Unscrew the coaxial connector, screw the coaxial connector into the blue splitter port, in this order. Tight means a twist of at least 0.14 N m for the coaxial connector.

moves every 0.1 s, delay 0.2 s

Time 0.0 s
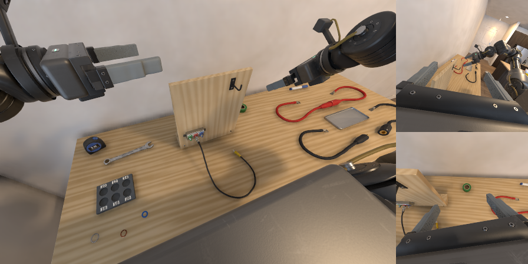C551 R568564360476573564584482552110e638512286 L474526317582507557557487419110e368558279

hold
R500498500 L500498500
R500493500e500493500 L500493500e500493500
R500485500e500485500 L500485500e500486500
R500478499e500479500 L500478499e500479500
R500474499e499475499 L500474499e500474500
R500472499e499474498 L500472499e500472500
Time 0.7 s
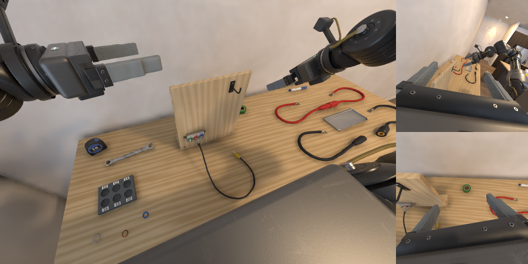C551 R568563360476573564584482552110e638513286 L474525317582507557557487419110e368558279

R500475500e499476499 L500475500e500475500
R500478500e500478500 L500478500e500478500
R500478501e500477500 L500478500e500478500
R500478500e500478501 L500478500e500478500
R500477500e500478501 L500478499e500478500
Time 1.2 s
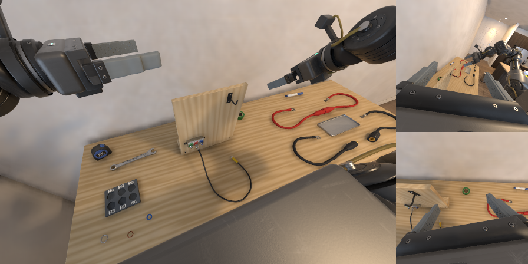C551 R568562360476573564583482552110e638512285 L474524317582507557557487419110e368557280

R499476500e500477500 L500476499e500477500
R500478500e500478500 L500478500e500478500
R500479500e500478500 L499478500e500479500
R500482500e501480501 L499482500e500482499
R500486500e501484502 L500487500e500487499
